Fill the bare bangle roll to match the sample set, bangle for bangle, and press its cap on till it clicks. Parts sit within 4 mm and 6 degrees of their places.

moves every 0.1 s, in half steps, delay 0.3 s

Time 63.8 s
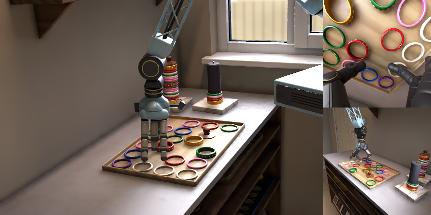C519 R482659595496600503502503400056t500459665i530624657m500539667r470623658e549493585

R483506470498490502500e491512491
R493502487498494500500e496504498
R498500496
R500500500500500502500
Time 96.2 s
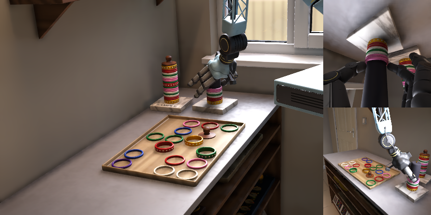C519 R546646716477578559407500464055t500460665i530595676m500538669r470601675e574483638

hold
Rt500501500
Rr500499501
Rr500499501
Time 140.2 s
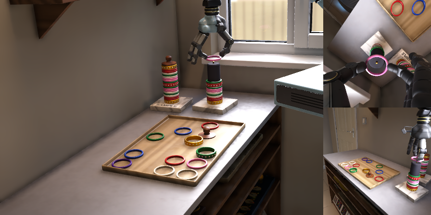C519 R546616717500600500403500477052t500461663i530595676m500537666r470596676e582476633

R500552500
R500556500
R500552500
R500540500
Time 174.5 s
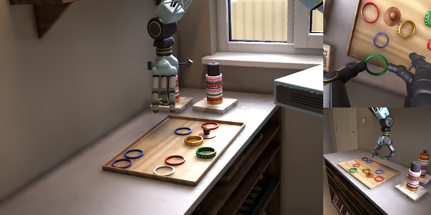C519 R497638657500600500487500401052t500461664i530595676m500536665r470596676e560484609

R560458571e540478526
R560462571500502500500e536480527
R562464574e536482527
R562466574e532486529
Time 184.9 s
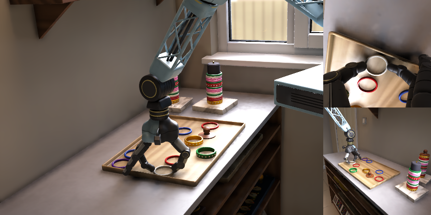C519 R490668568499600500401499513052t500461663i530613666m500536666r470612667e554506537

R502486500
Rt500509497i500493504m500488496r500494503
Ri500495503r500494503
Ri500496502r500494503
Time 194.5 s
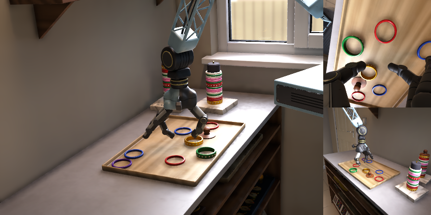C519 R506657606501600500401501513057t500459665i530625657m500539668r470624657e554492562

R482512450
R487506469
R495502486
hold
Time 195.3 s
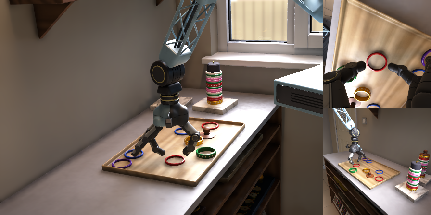C519 R499662586500600500401500513057t500459665i530625657m500539668r470624657e554499548

hold
R500516500500500502500
R500532500
R500530502502500502500
R500518502
R502506500
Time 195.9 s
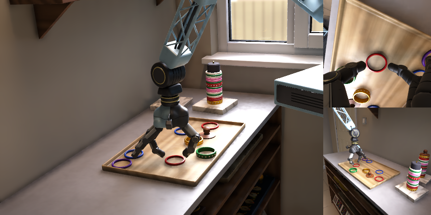C519 R499666586500600500401500513057t500459665i530625657m500539668r470624657e552500549

hold
Rt500502499m500498499
Rt500505499i500497503m500494499r500497503
Ri500496504r500495504
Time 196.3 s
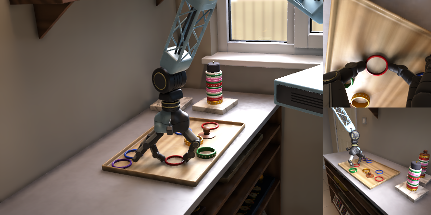C519 R499668586499600500401499513057t500459665i530625657m500539668r470624657e551501549

Ri500495505m500494499r500494505
Rt500503499i500493506r500493506
Rr500495504
R500500500i500497502r500494505
R500498500i500498502
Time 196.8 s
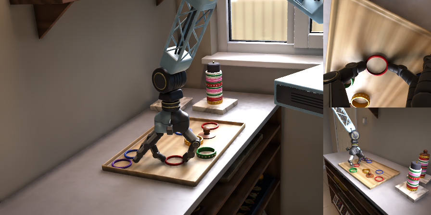C519 R499668586499600500401499513054t500460664i530622660m500538667r470620660e551501549

R500496500t500503499i500497502m500496499r500497502
R500490500498500498500t500503499i500496503m500495499r500497502
R500482500t500504499i500498502m500494498r500497502e509496489
R500478500500500498500i500496502m500493498r500495503e513492487
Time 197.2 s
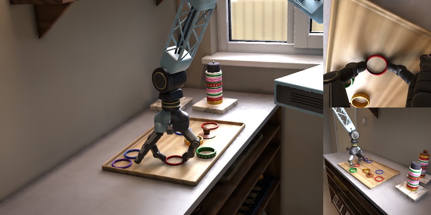C519 R499668586499600500401499513051t500461663i530616664m500536667r470614666e551501549

R502478498t500506498i500496502m500492497r500495503e513490493
Ri500496502m500491497r500495503e508492497
R500496500t500507498i500493504m500490497r500494503
R500500500t500508497i500492505m500489496r500493504
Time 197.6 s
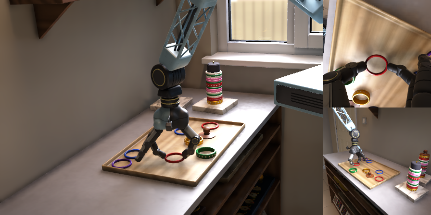C519 R499665586500600500401500513052t500461664i530613667m500536667r470610668e553500548

Ri500492505m500488496r500493504
Ri500492504r500494503
Ri500494503r500495502
R502488504
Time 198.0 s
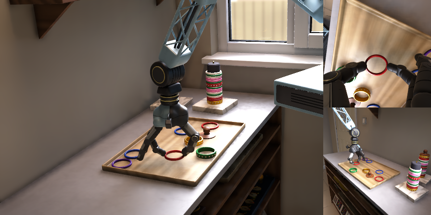C519 R499663586500600500401500513051t500461664i530605671m500536667r470603672e554499547

R503466510i500496502r500497501
R512444529
R521430554e534454525
R528428575e531452535
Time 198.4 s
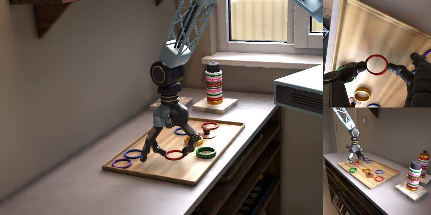C519 R499662587500600500401500513051t500461664i530597675m500536667r470596675e555498548

R529434585e526456542
R532444589e522462546
R534450593e520468548
R534452595e518472548
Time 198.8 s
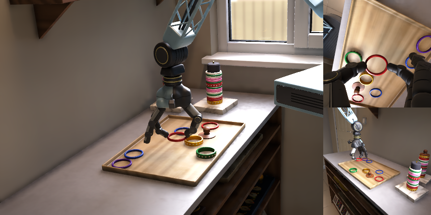C519 R504646599500600500401500513051t500461664i530595676m500536667r470595676e563486556

R534454597e516474548
R534458597e512478549
R535462599e510482549
R535466599e508486549
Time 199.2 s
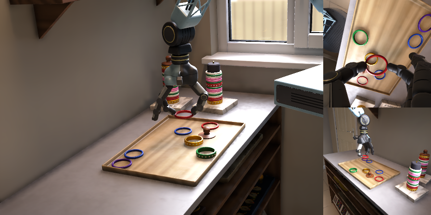C519 R510636617500600500401500513051t500461664i530595676m500536667r470595676e567481564

R535466599e506488549
R535468599500498500500e504492549
R535470601e502494550
R535472603e500498550
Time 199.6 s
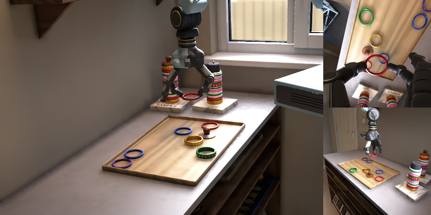C519 R517628639500600500401500513051t500461664i530595676m500536667r470595676e569476576

R537474602
R537476602
R535478603
R537482606e487510553
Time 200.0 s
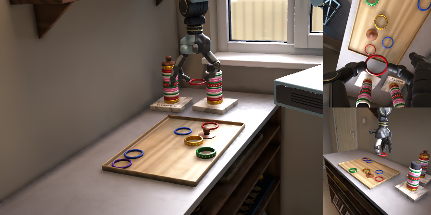C519 R525621661499600499401500512051t500461664i530595676m500536667r470595676e570474587

R537484604
R535484603
R537488606
R536492597e489520559
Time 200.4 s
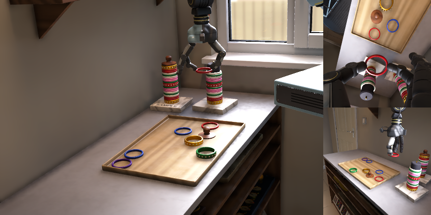C519 R534616684500600499401500512051t500461664i530595676m500536667r470595676e569475600

R529496585502500500500e488522549
R523498564
R516500546
R510500525
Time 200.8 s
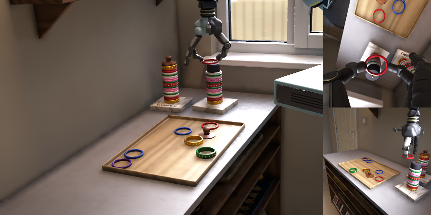C519 R541614706500600499401500512051t500461664i530595676m500536667r470595676e567479614

R503500508
hold
hold
hold
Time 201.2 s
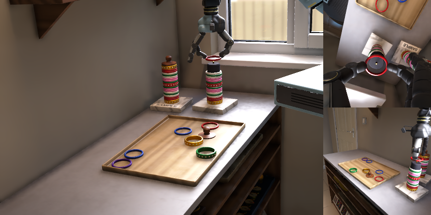C519 R545614717500600499401500512051t500461664i530595676m500536667r470595676e566482622

hold
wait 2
R500516502
R500532502
R500536502
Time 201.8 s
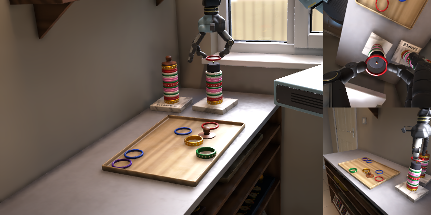C519 R545614717500600500401500512051t500461664i530595676m500536667r470595676e567482621

R498534500
R500528498e485514507
R500524500
R500522500
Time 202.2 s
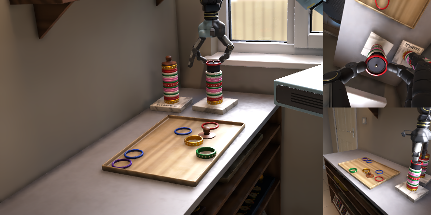C519 R545620717500600500401500512051t500461664i530595676m500536667r470595676e565484624

R500520500t500507498m500491497
R500514500t500503499m500497499
Rt500500501m500501501
Rt500499502m500501502
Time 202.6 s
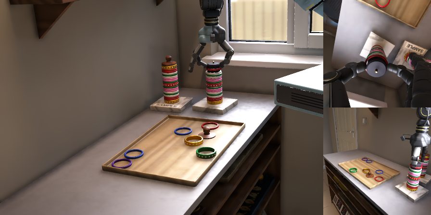C519 R545625717500600500401500512052t500461663i530595676m500536666r470595676e562487625

Rt500499503m500502503
Rt500498503m500502503
R500500500t500498503i500502499m500501502r500502499
Rt500499502
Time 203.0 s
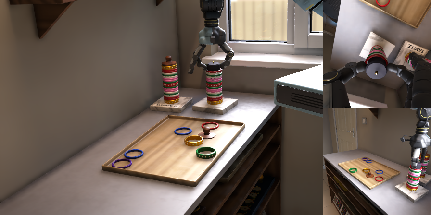C519 R545626717500600500401500512054t500460665i530595676m500537668r470595676e562487626

Ri500508496r500508496
hold
Ri500506497m500501500r500506497
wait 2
R498504482
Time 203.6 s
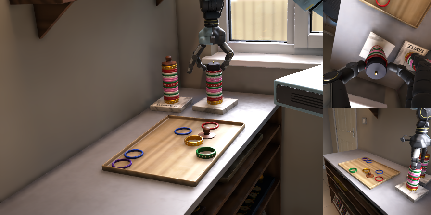C519 R545626717500600500401500512057t500458668i530601674m500538670r470601673e562487626

R493510461t500499499i500522484m500501497r500522485
R489524437t500501499i500521485m500499500r500521486
R487538419t500504498i500513491m500494499r500512492e492494457
R487546415t500506498i500495504m500493499r500496503e488498457
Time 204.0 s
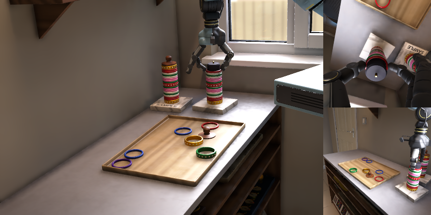C519 R545627715500600500401500512058t500458668i530603672m500539670r470603672e562487625

R485550414t500499500i500503497m500501500r500503497e487500463
R487554417t500501500i500502498m500500499r500502498e487504469
R487556419t500502499i500497502m500497498r500496503
R487554419t500498499i500504497m500503499r500503497
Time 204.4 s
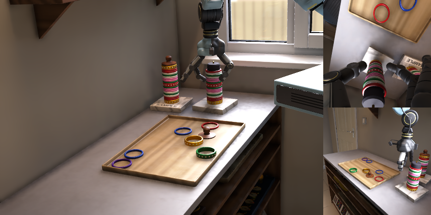C519 R542635697500600500401500512049t500461666i530618663m500534668r470618663e561485617

R485556418
R485556418
R485554420500502500500e480516476
R488548429e480516478
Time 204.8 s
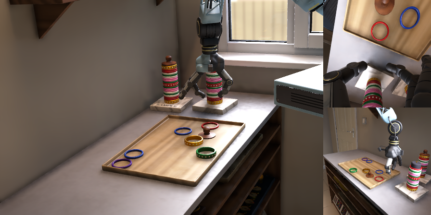C519 R539649677500600500401500512053t500460665i530623659m500537667r470622659e557487610

R491538441e485512485
R494526457e491508491
R494516471e496504496
R497508484e500502500
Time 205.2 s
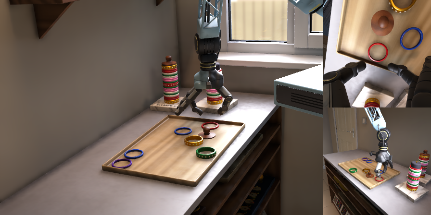C519 R536659663501600501401500513056t500459665i530625657m500539667r470624657e553490606

Re500500502
hold
hold
hold
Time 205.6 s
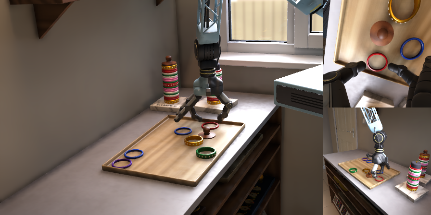C519 R535662658500600500401500513057t500459665i530625657m500539667r470624657e552491604

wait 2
R498506502
R496516502
R498520502500500502500
R500520502
R502518500500500502500
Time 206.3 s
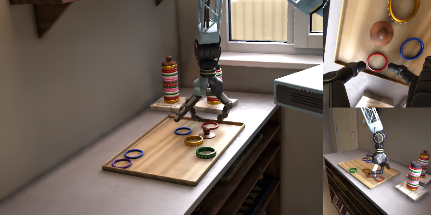C519 R535663658500600500401500513057t500459665i530625657m500539667r470624657e551492605

R500516500500500502500
R502510500
hold
hold
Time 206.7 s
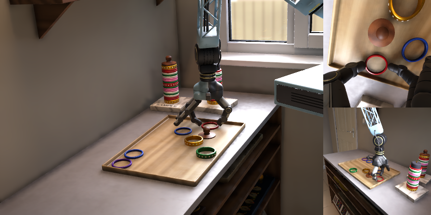C519 R534667658499600500401499513057t500459665i530625657m500539667r470624657e550494608

Rt500501499m500498499
Rt500504499i500498502m500494499r500497503
Ri500496504r500496504
Ri500495504m500494499r500495505
R500500500i500495504r500492506
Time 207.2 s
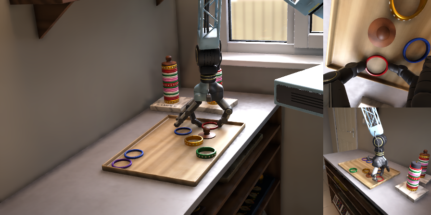C519 R535668658499600500401499513056t500459664i530625657m500539667r470624657e550494610

Ri500496503r500494504
R500500500i500495504r500497502
R500500500t500504499i500494504m500495499r500497502e499502494
R500498500i500494504m500495498r500496503
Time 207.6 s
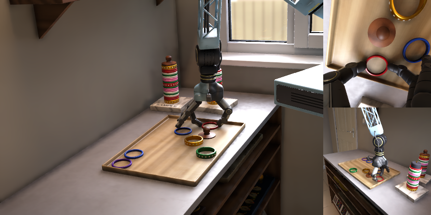C519 R535668658499600500401499513054t500460664i530619662m500537667r470617663e550494610

R500490500500500498500t500504498i500495503m500494498r500493505
R500482500i500494504m500493498r500493504
R500478500500500498500t500506498i500493504m500492498r500493504
R500480500i500493504m500491497r500494504
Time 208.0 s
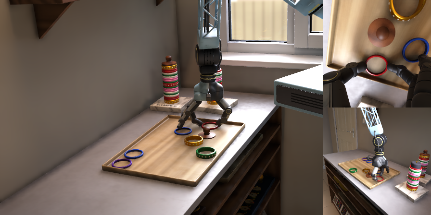C519 R535667658499600500401499513051t500461664i530612666m500536666r470613666e550494609

R500486500t500507498i500494504m500490497r500495503
Ri500494503m500489496r500494503
Rt500508497i500494503m500488496r500494503
Ri500494503r500494503
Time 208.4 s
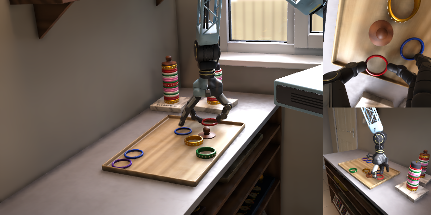C519 R534663658500600500401500513052t500461663i530605671m500536666r470605671e551492605

R500496500
R502478502500498500500i500496502r500496502
R501456506500496500500
R505428516500494500500e533464471
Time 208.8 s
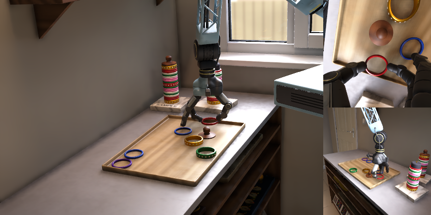C519 R535663658500600500401500513052t500461663i530598674m500536666r470598674e552492605

R508410529500492500500e543456472
R508408541500490500500e546458484
R511412555500490498500e541466496
R513418563500490498500e536472505
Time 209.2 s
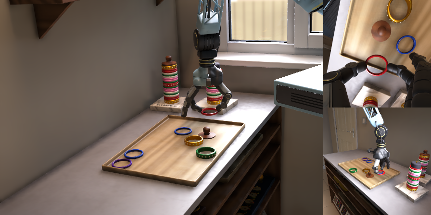C519 R535651661500600500400500509052t500461663i530596676m500536666r470596676e556486601

R512422569500490498500e531478515
R513430577500490498500e524484522
R515436584500490500500e517490530
R516444588500488500500e513496537
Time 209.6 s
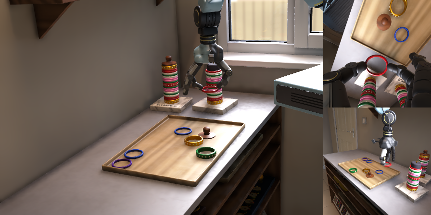C519 R538630674500600500400500500052t500461663i530596676m500536666r470595676e568476601

R518450592500490500500e506502543
R518462596500490498500
R518472596500490498500
R516486588500492500500
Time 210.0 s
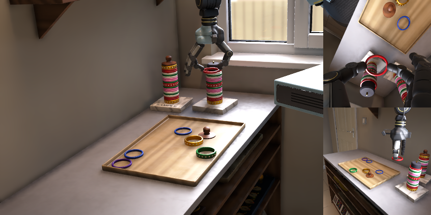C519 R541618691500600500400500493052t500461663i530596676m500536666r470595676e571475606

R516496574500492500500
R509500553502494500500e491518533
R505502535e492512519
R503502516e497506510
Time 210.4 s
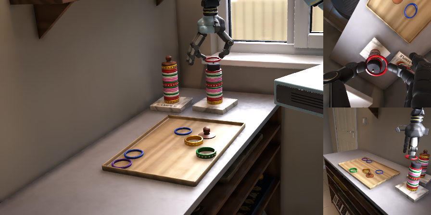C519 R544613711500600499401500486052t500461663i530596676m500536666r470595676e571477618

Re500500502
hold
hold
hold
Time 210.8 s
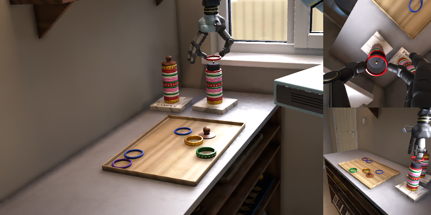C519 R546614717500600500401500484052t500461663i530596676m500536666r470595676e569480623

hold
hold
R500516500
R500532500
R500538500500498500500
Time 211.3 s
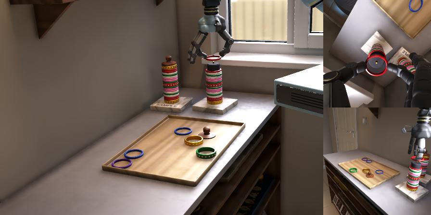C519 R545614717500600500401500484052t500461663i530596676m500536666r470595676e569480623

R500532500
R502520498
R502510500e494506499
R502512500e492508501
